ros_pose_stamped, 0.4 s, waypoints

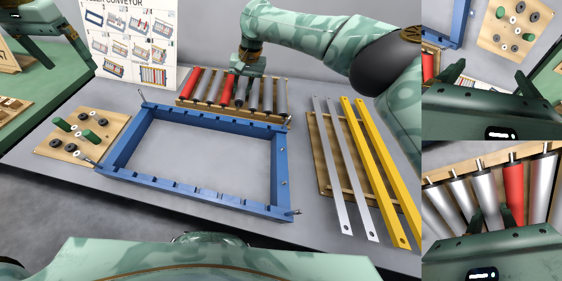R 661 -90 52, -1 0 -100, 18 98 0, 37. L 557 397 196, 0 0 -100, 1 100 0, 110. Base. Head 3 57. Camera 205 4 401, 54 3 -84, 5 -100 0
right_pose: {position: {x: 0.6612, y: -0.0898, z: 0.0520}, orientation: {x: -0.091, y: -0.996, z: 0.000, w: 0.004}}
right_gripper: {position: 0.0373}
left_pose: {position: {x: 0.5571, y: 0.3972, z: 0.1963}, orientation: {x: -0.003, y: -1.000, z: -0.001, w: 0.000}}
left_gripper: {position: 0.1100}
base: {forward: 0.0000, left: 0.0000, turn_left: 0.000}
head: {pan: 0.052, tilt: 0.999}

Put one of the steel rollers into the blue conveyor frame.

right_pose: {position: {x: 0.6207, y: -0.0572, z: 0.1027}, orientation: {x: -0.091, y: -0.996, z: 0.001, w: 0.002}}
right_gripper: {position: 0.0003}
left_pose: {position: {x: 0.5571, y: 0.3972, z: 0.1962}, orientation: {x: -0.003, y: -1.000, z: -0.001, w: 0.000}}
base: {forward: -0.0001, left: 0.0000, turn_left: 0.000}
